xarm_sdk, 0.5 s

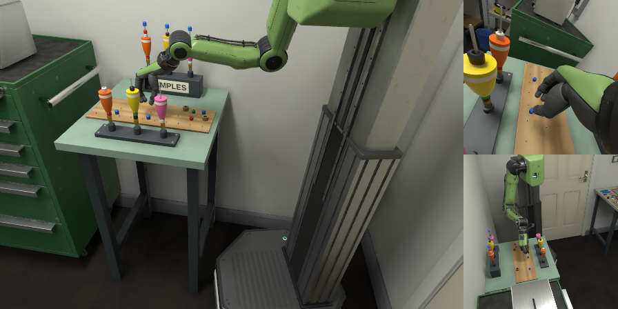R 488 -281 75, 11 14 -98, 82 -57 1, 17, tips 15 30 125, 24 63 125, 6 63 126, -10 40 66. Base. Camera 360 676 548, -14 -80 -59, -99 13 7
arm.set_servo_cartesian([487.7, -281.4, 74.7, 179.4, -10.2, 55.0])
arm.set_gripper_position(153)
arm.move_thumb(14.9, 30.5, 124.7)
arm.move_index(23.7, 62.9, 125.4)
arm.move_middle(6.4, 62.5, 125.6)
arm.move_ring(-9.9, 40.4, 65.8)
base.move(0.0, 0.0, 0.0)

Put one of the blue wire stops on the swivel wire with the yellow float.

arm.set_servo_cartesian([477.3, -294.9, 54.8, 177.6, -11.7, 54.7])
arm.set_gripper_position(148)
arm.move_thumb(15.0, 30.5, 124.8)
arm.move_index(23.6, 62.7, 125.8)
arm.move_middle(6.4, 62.3, 125.0)
arm.move_ring(-9.9, 40.4, 66.0)
